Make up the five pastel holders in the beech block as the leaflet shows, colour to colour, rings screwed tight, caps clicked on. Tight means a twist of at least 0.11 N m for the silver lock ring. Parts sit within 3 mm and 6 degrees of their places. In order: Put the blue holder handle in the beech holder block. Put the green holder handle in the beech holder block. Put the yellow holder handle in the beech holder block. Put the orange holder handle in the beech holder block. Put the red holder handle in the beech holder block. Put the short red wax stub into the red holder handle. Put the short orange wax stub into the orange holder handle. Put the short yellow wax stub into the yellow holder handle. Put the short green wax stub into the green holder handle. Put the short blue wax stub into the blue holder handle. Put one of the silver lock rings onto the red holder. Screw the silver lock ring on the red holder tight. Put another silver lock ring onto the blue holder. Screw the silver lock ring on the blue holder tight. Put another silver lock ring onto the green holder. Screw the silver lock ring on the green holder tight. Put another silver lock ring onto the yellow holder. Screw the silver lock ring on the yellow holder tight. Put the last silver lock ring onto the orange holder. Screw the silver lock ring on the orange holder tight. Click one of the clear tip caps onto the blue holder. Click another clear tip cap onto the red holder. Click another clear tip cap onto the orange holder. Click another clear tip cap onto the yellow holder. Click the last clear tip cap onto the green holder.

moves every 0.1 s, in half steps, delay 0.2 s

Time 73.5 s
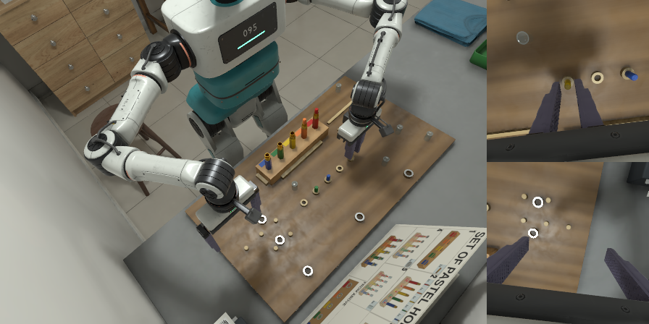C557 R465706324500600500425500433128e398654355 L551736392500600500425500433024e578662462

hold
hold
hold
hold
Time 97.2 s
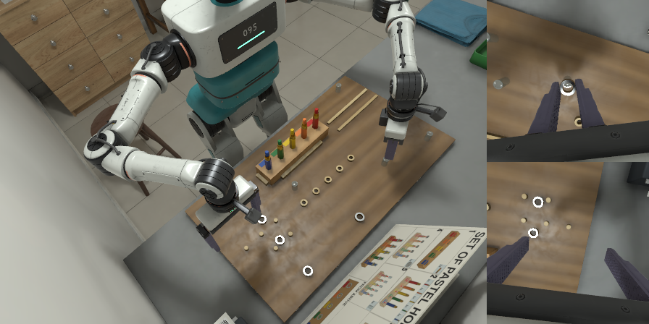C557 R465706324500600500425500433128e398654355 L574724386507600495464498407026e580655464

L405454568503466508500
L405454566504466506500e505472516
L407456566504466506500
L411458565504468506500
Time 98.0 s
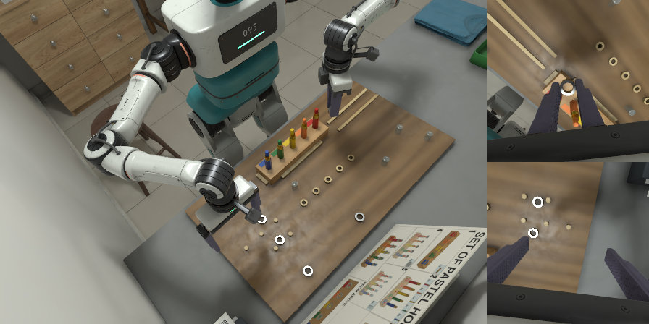C557 R465706324500600500425500433128e398654355 L533705417502600498515498401026e583644472

L487506507502496502500
L494508502
L498508500
L500506500
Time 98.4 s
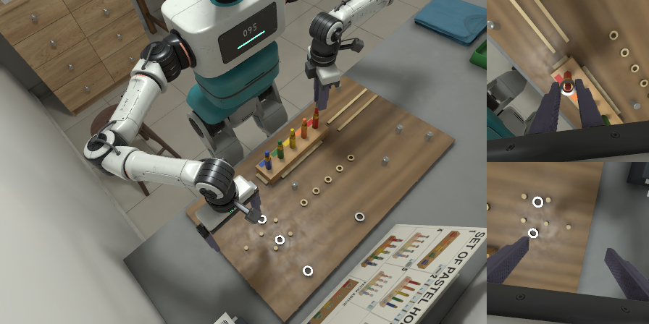C557 R465706324500600500425500433128e398654355 L528705420500600500521500402026e583644471

hold
hold
L500500500
L496504498498500502500
L492506499498500506500
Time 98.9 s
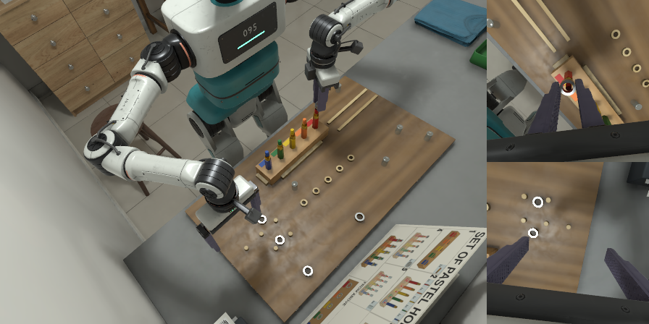C557 R465706324500600500425500433128e398654355 L528706420500600500521500402026e583645471

L490508499499500508500
L494508498
L498510498
L498512500500500502500
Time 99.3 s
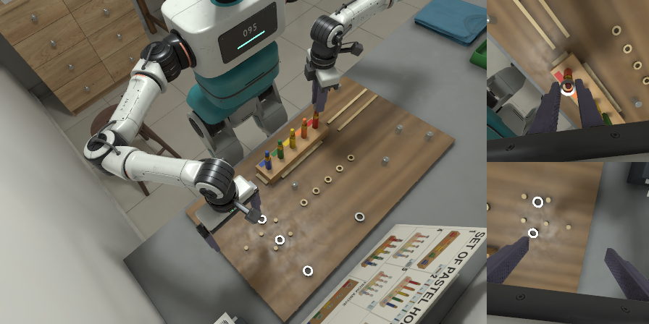C557 R465706324500600500425500433128e398654355 L527707420496600499521500402026e583646472

L500512500
L500512500
L500512500498500500500
L500512500498500502500
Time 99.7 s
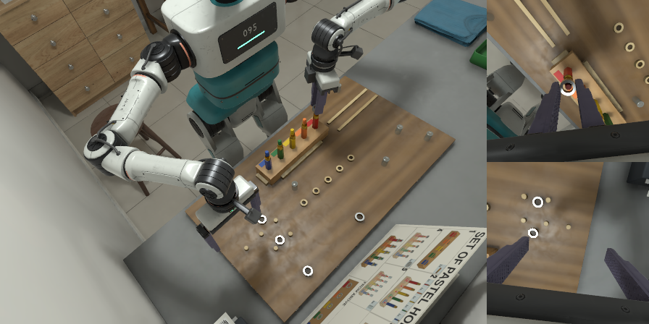C557 R465706324500600500425500433128e398654355 L526710420495600499521500402026e584648472

L500510500
L500510500
L502512500
L502512500
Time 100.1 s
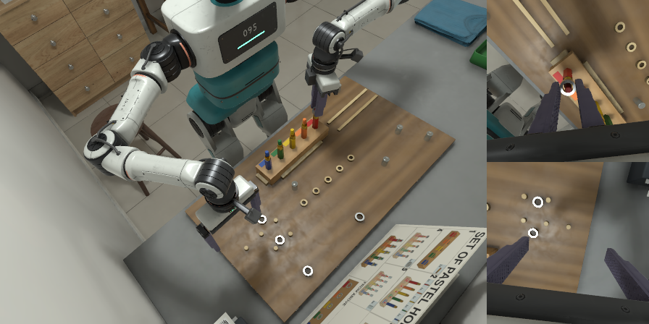C557 R465706324500600500425500433128e398654355 L526712420494600498521500402026e584650473

L502512500
L500510500
L500508500502500494500
L498506500503500486500
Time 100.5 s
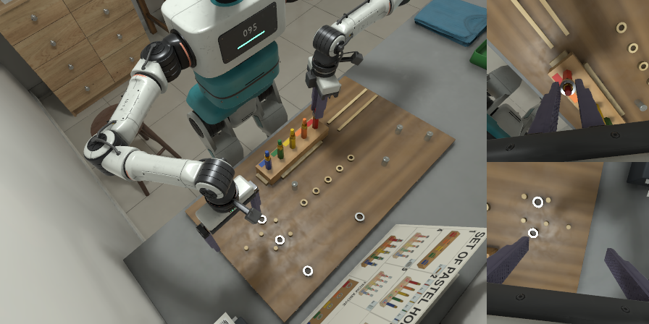C557 R465706324500600500425500433128e398654355 L527715420494600498521500402026e584651473

L498504500504500480500
L498504500504500480500e475476458
L500504498503500486500
L500508500
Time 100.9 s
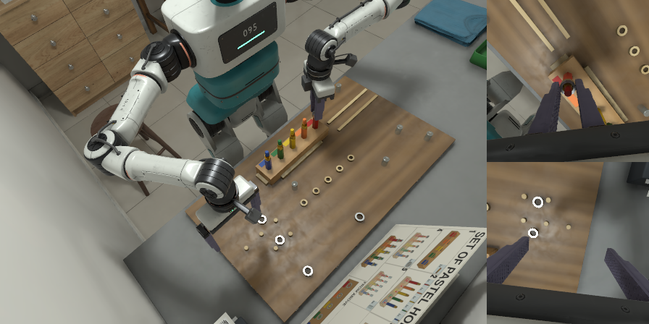C557 R465706324500600500425500433128e398654355 L526716420505600501521500402026e580648466

hold
hold
hold
L500504500500550500500
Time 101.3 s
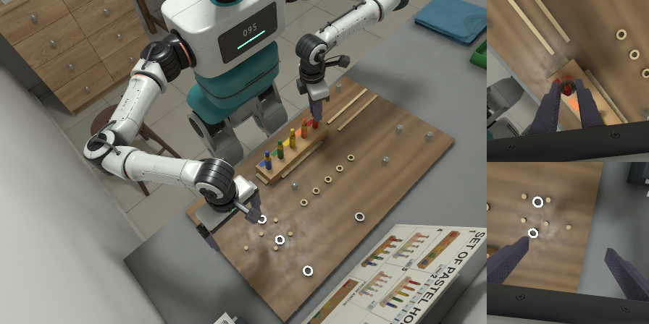C557 R465706325500600500425500433128e398654355 L526717420510600502521500402026e579647464

L500504500500600500500
L500504500500618500500
L500504500500618500500e512506521
L498504498500618500500
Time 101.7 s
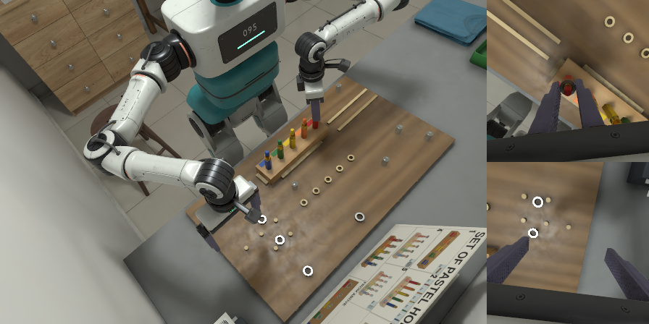C557 R465706325500600500425500433128e398654355 L526717420509600497474500403026e581649467

L498504498500620500500
L498504498500620500500
L498504500500620500500e510508523
L498504500500620502500
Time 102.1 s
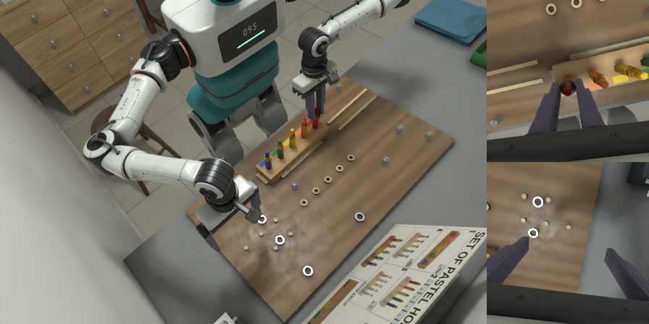C557 R465706325500600500425500433128e397654355 L526717420505599491414500450026e583650470

L498504500500620502500
L498504500500618500500
L498504500500618500500e500508502
L498504500500620502500
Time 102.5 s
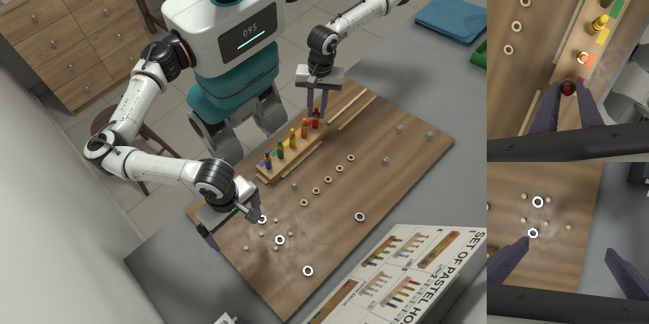C557 R465706324500600500425500433128e397654355 L526717420497600491407500536026e585652475

L498504500500620502500
L498504502500620500500e497506490
L498504502500620500500
L498504502500620500500
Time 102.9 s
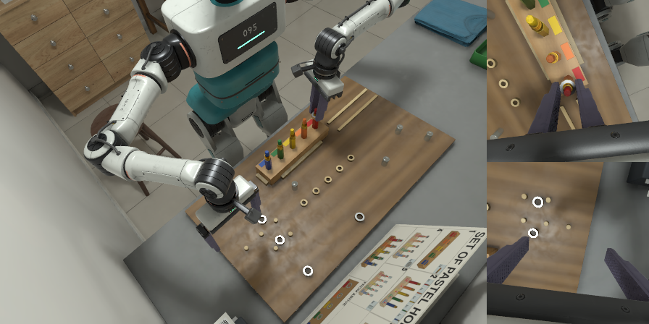C557 R465706324500600500425500433128e398654355 L526717420491600497469500595026e585654475

L498504502500620502500
L498504502500620502500e490504479
L498504500500616500500
L498504500500596500500
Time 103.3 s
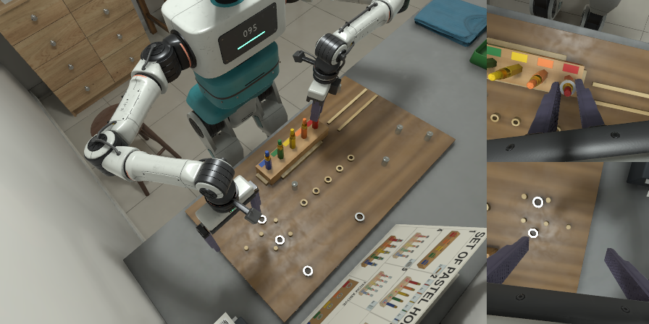C557 R465706324500600500425500433128e398654355 L526717420492600505555500583026e583655470

L500504500500572502510
L500504500500542502508
hold
hold
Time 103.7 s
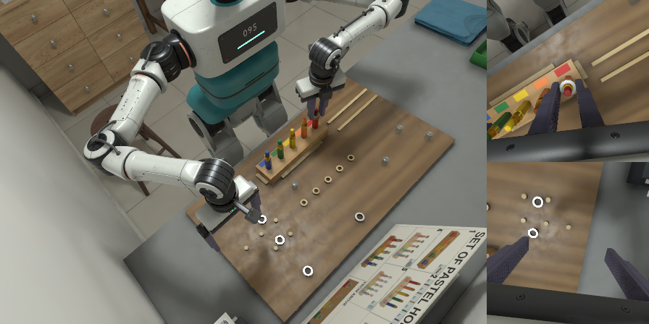C557 R465706324500600500425500433128e398654355 L526717420498600510596499527026e581655466

L500500500498492502500
L500500500498452502500e507494515
L500500500500406502500
L498500500500386502500
